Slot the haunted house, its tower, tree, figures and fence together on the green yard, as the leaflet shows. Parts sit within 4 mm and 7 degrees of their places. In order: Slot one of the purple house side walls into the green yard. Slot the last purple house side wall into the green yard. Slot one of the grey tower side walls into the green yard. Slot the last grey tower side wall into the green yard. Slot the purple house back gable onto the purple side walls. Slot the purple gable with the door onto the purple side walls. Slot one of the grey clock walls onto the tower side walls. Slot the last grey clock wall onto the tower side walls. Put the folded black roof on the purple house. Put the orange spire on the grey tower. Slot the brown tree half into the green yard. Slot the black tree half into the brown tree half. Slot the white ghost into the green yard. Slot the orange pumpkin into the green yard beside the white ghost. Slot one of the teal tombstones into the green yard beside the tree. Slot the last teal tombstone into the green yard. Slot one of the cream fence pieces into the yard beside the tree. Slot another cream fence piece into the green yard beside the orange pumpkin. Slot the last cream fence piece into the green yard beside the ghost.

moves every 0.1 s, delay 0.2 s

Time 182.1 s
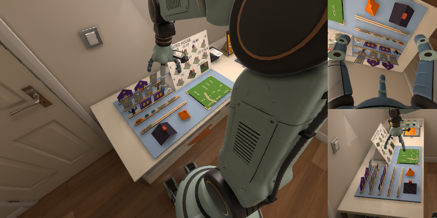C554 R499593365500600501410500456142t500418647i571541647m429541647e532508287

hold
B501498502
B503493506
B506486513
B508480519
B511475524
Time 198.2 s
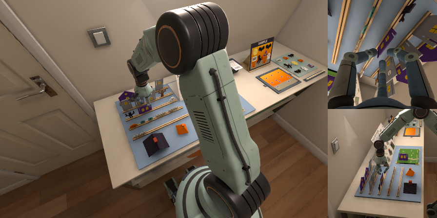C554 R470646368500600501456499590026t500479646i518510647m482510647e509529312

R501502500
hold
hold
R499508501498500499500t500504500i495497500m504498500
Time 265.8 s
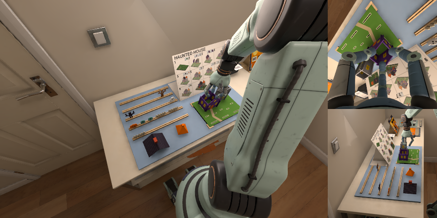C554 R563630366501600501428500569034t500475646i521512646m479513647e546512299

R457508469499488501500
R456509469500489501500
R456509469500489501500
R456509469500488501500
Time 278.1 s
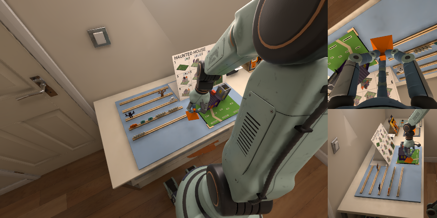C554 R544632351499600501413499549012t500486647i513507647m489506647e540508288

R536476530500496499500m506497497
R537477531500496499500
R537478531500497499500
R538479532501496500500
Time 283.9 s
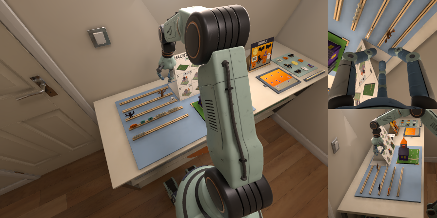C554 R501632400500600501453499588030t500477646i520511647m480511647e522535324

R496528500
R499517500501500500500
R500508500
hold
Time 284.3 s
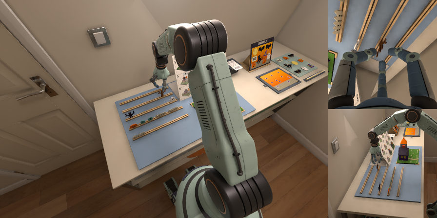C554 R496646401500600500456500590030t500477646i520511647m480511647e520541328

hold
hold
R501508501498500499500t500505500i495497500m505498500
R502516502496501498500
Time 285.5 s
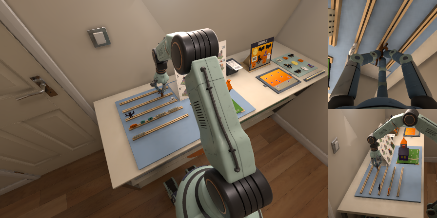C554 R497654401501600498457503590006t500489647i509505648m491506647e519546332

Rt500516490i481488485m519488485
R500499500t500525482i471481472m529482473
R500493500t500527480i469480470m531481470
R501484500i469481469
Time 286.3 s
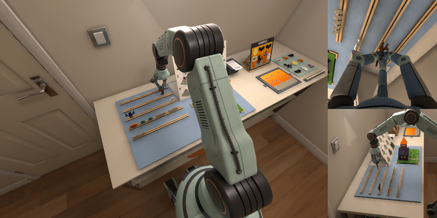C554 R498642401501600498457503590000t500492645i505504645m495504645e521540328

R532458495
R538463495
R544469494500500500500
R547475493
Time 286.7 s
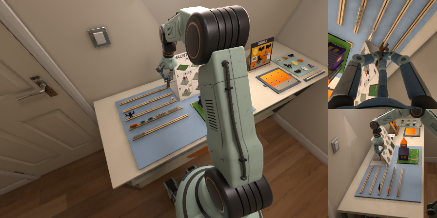C554 R511623399501600498457502590000t500492645i505504645m495504645e528529320

R549480492
R551484493500500500500
R552487493
R552489492
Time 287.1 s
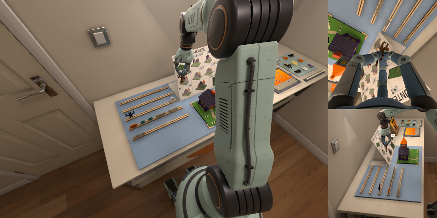C554 R533614395500600499457502590000t500492645i505504645m495504645e537522314

R553491492
R553494492
R553496492
R553498492501500500500
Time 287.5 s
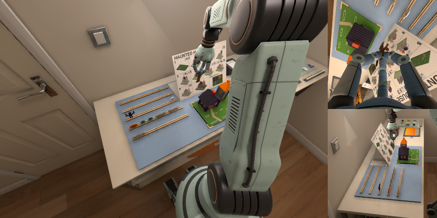C554 R556610392500600499457501590000t500492645i505504645m495504645e545519311

R553500493
R553503493
R552508493
R552512493
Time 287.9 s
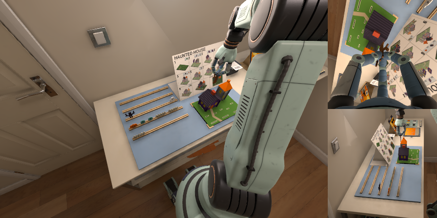C554 R579610388500600500457500590000t500492645i505504645m495504645e553519310

R550517493
R548524493501500499500
R542532494
R536538495
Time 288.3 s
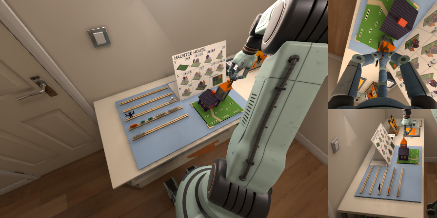C554 R602617384500600500457500590000t500492645i505504645m495504645e563523313

R528544497
R520547498
R512545498
R505538499
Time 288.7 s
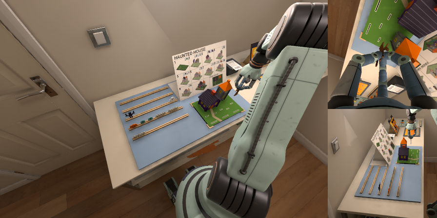C554 R614636382500600500457500590000t500492645i505504645m495504645e572531319

R501527500
R500516500
R500508500
hold
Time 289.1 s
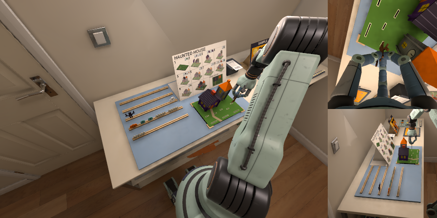C554 R616649382501600500457500590000t500492645i505504645m495504645e575536323

hold
hold
R502503502500500501500
R503506505501499502500
R503506504
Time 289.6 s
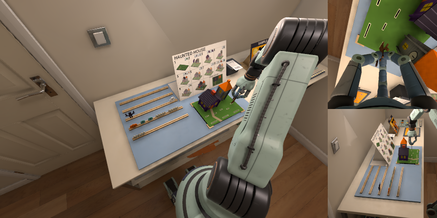C554 R616650382501600500457500590000t500492645i505504645m495504645e575537324

R501504501
R500503500500500500500
R500504500
R500505500
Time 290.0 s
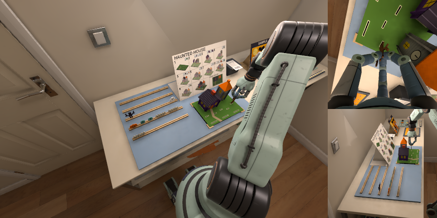C554 R617652383499600501456499590000t500492645i505504645m495504645e576539325

R500506500
hold
hold
hold
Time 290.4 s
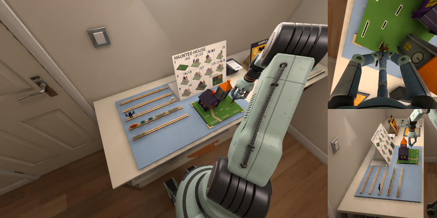C554 R617654384499600501456499590000t500492645i505504645m495504645e577540325

R501500499t500520487i475484479m524485480
R501500498t500507496i491494494m509494494
R501500497t500499500i501500500m499500500
R501500497t500497500i502502500m498502500
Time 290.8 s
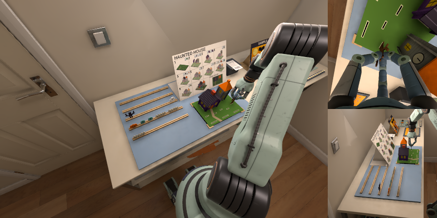C554 R617654383499600501456499590000t500492645i505504646m495504645e577540325

R501500498t500496500i504502500m496502500
R501499499t500492500i508504500m493503500
R501494499t500492500i508503500m493503501
R500487499t500496500
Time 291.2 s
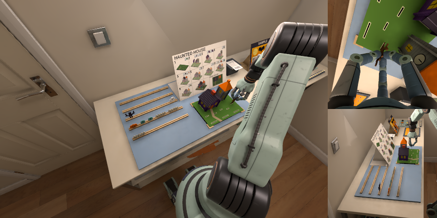C554 R617654382499600501456499590007t500487646i508506646m491506645e577539325

R499479499m497501501
R497471500
R489463499499500502500i501500501
R479458497498500504500
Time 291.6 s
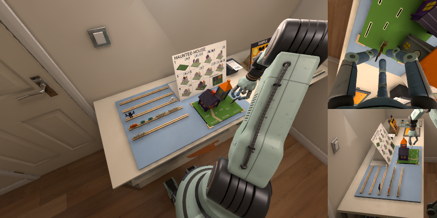C554 R617647382499600501456499590020t500481646i515509646m485509646e575535322

R466461495497500505500
R455470494496500506500
R449482494496500507500
R446489494496500508500
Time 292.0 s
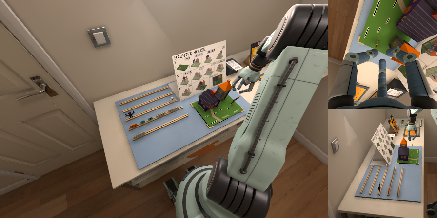C554 R606630381494600498456499590021t500481646i516509647m485509646e567526316

R446496494496500509500
R445500493496500509500
R445503493496500508500
R444506493496500508500
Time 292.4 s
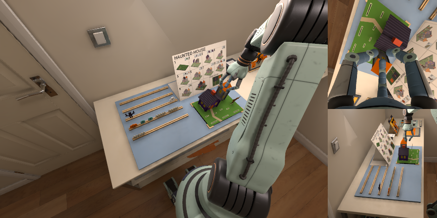C554 R582626378482598493456499590021t500481646i516509647m485509646e559522313

R445508493496500509500
R446509494496500509500
R446511494496500508500
R446512494496500508500
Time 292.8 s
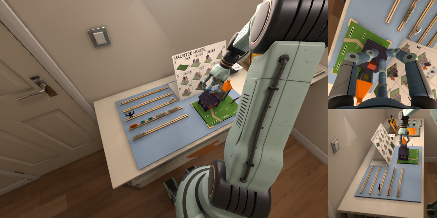C554 R557629375471595487456499590021t500481646i516509647m485509646e552522314

R446513493496500508500
R447513493496500508500
R446514493496500508500
R447514494496500508500
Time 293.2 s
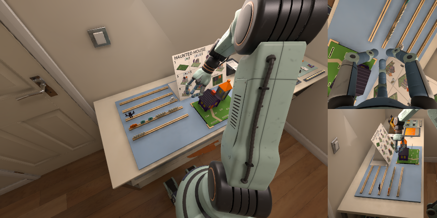C554 R533634372461590482456499590021t500481646i516509647m485509646e545524317

R447514494497500508500
R446514494497500509500
R446514494496501508500
R447514494496501508500
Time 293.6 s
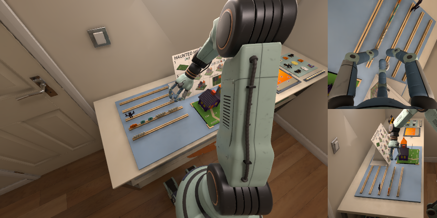C554 R509639370451584477456499590021t500481646i516509647m485509646e538528321

R447514494497500508500
R447515494497500508500
R446515494497501508500
R447515494497501508500
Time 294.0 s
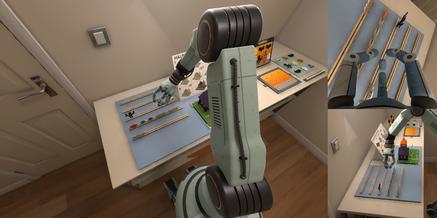C554 R486645367442577472456500590021t500481646i516509647m485509646e529534326

R453514493497500507500
R461513493498500506500
R474511496499500504500
R486509497
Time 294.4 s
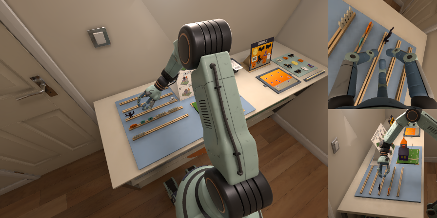C554 R464651364435569468456500590021t500481646i516509647m485509646e520542329

R494505499
hold
hold
hold
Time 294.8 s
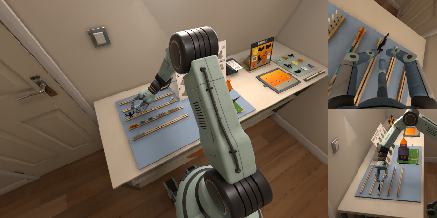C554 R458654363433567468456499590021t500481646i516509647m485509646e518544330

R495506496t500504500i495497499m504498500
R489512493
R488512493t500504501i495497500m504498500
R492508495500501499500t500504500i496498500m504497500
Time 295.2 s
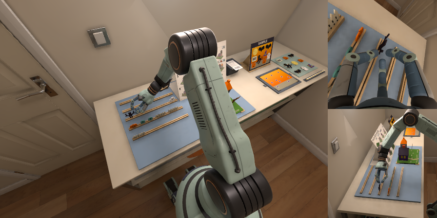C554 R455657361433567468456499590015t500484646i513507646m487508647e516546331

R496504497t500504500i496498500m504497500
Rt500505500i495498500m504497500
Rt500505500i496498500m505497500
Rt500499500i496497500m500500499
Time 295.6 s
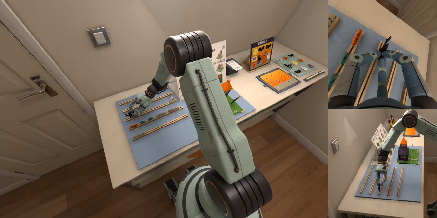C554 R453659360433567469457500590005t500488647i508505647m491505647e514547331

Rt500503498i497498498m504497497
R500499500t500506496i493496495m508495495
R500493500t500506497i496498496m506496496
R501484500t500504498i497498498m504497498
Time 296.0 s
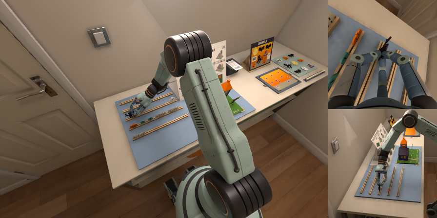C554 R453659360433567469457500590002t500489646i506504646m493505646e514547331

R506471500500501500500i496498498
R512460501500503500500
R524457502500506501500
R535461503499509500500
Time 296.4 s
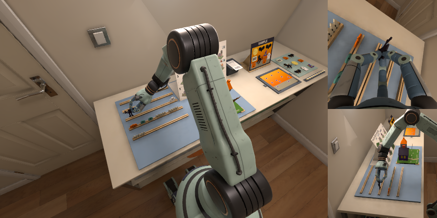C554 R456647360433568470459499591002t500489646i506504646m493505646e518538325

R543467504499511500500m505496497
R547473504500513500500t500504498i495497497
R549478504500513500500t500505498m506496496
R551481505500514500500i494496496
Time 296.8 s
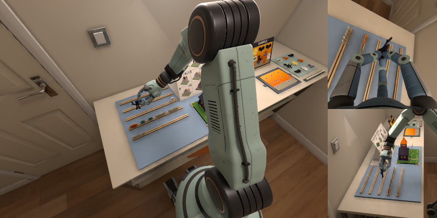C554 R473632362428567482475499597002t500489646i506504646m493505646e529525316

R552484505500514500500
R552487505500514500500m506496497
R552489506499514500500
R552490506499514499500
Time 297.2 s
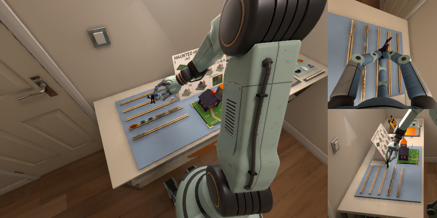C554 R496625364425567498497499600001t500490646i506504646m494505646e540517308

R553491506500514499500
R553492505500515500500
R553494505500515500500
R554495506500515499500
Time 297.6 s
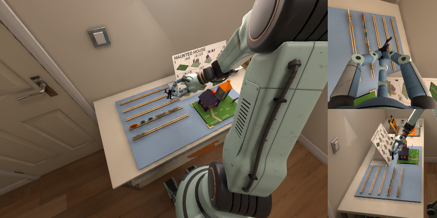C554 R520621366427567514518500598001t500490646i506504646m494505646e547514302

R554496506500515499500
R553496506500514500500
R553496506500514500500
R554497506500515499500
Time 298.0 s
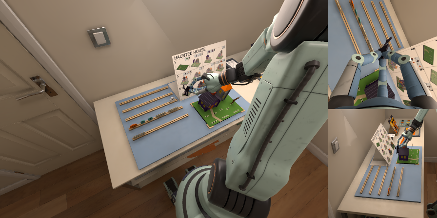C554 R544618369432566530540499592001t500490646i506504646m494505646e555513299

R553498506500515499500
R554499507500515500500
R553500507500515500500
R553501506500515499500
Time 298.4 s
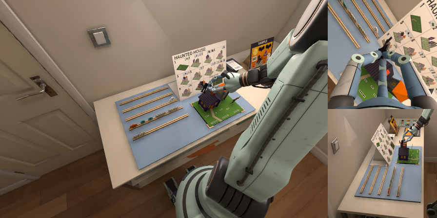C554 R568617371440566544559500581001t500490646i506504646m494505646e563514299

R554503505500515499500
R554504506500515500500
R553507506500516500500
R551511506500515499500
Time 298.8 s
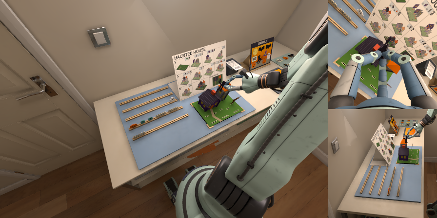C554 R592618374451566557576500566001t500490646i506504646m494505646e572517299

R549517506500514499500
R545523506500513500500
R534529505500510500500
R520531503500506499500
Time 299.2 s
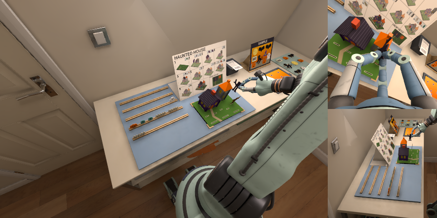C554 R614625376464567565588500548001t500490646i506504646m494505646e583523302

R509526501500503499500
R502516500
R499508500
hold
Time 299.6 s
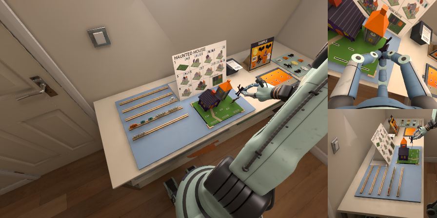C554 R619636377468567567590500544001t500490646i506504646m494505646e589529305

hold
hold
R503503500499499497500
R506507500498499495500
R505512500498499497500
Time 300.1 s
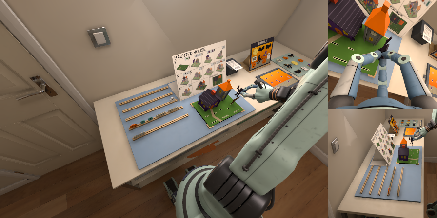C554 R619637377468567567590499544001t500490646i506504646m494505646e589529306

R502516500
R500521500
R500523500
R499520501
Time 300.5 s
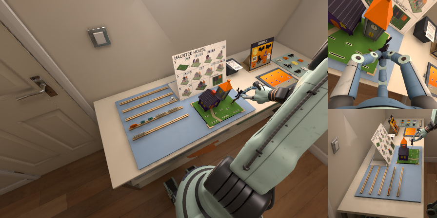C554 R621643376470570565589497545001t500490646i506504646m494505646e592533308

R499515503
R499515503500500499500
R499517502
R499514500
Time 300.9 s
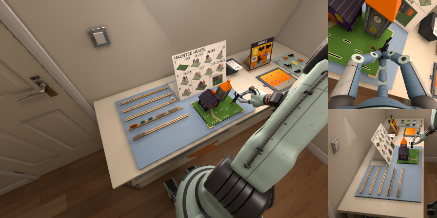C554 R621651377470570565589497545001t500490646i506504646m494505646e595537311

R500509500
hold
R500501500
hold
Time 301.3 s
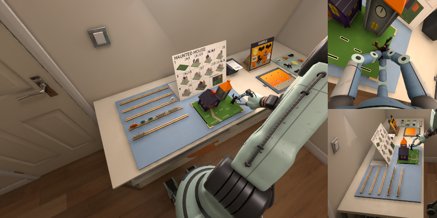C554 R620656378470570565589496545001t500490646i506504646m494505646e596540313

hold
Rt500503499i497498498m503498498
R501499500t500501500i499500500m501500500
Rt500498500i502501500m498501500
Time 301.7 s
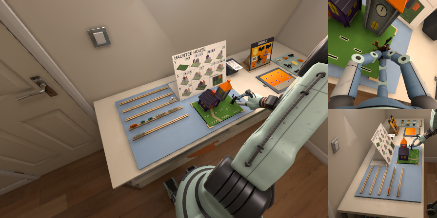C554 R620656377470570565589496545002t500489646i506504646m494505646e596540313

R501498500t500496500i504502500m496502500
R502498499t500492500i508504500m492504500
R503496497
R505491492t500497499i505503500
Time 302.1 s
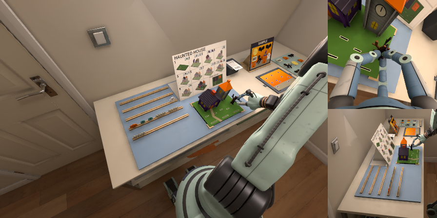C554 R621656377470570565589496545011t500485647i510506646m490507646e596540312

R507483485t500499500i503502500m497501500
R509474476
R510466469499498499500
R502461467499494497500t500501500
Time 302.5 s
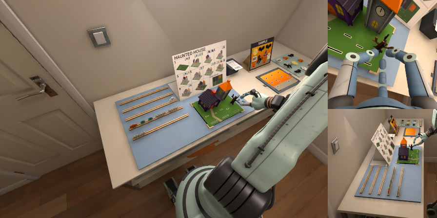C554 R624649371471570565589496545021t500481647i516509646m485509646e596535307

R493461470498491495500
R480468479497488493500
R470476487496485492500
R463484496496484491500
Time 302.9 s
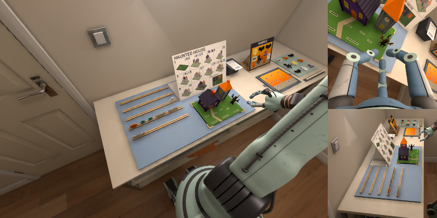C554 R621633358469574560583491555021t500482647i516509646m484509646e587522297

R460490501496484491500
R458495505496483491500
R457498508496484491500
R457500511496484491500
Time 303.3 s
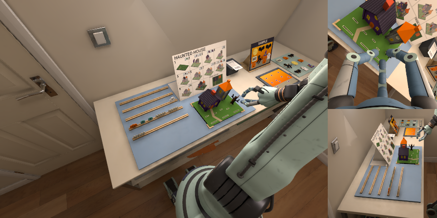C554 R604628358467582547566484574021t500482647i516509646m484509646e573515295

R456502512497484491500
R455503513497484491500
R454504514496484491500
R454506515496485492500
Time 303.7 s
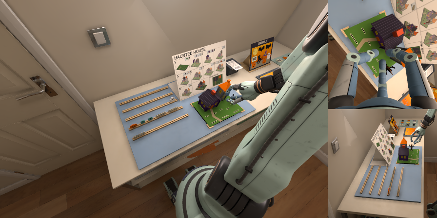C554 R585629363469588535543481588021t500482647i516509646m484509646e561512296

R454507516497485492500
R455507516497485491500
R454507516497484491500
R454508516497484491500
